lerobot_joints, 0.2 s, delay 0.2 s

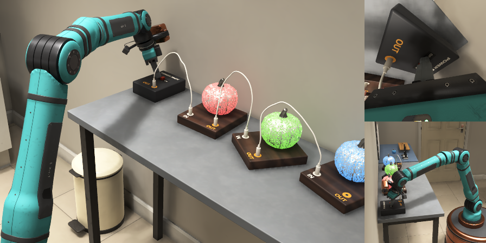R joints -23 21 79 -19 72 70, 862 261 917, 25 -23 -94, 67 74 0, 0. Camera -342 -902 1624, 67 57 -48, 66 -75 3
{"j1.pos": -22.7, "j2.pos": 21.0, "j3.pos": 78.7, "j4.pos": -19.0, "j5.pos": 72.2, "j6.pos": 69.5, "grip.pos": 0}

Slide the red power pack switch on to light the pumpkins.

{"j1.pos": -23.7, "j2.pos": 20.9, "j3.pos": 77.1, "j4.pos": -21.0, "j5.pos": 73.5, "j6.pos": 70.4, "grip.pos": 0}
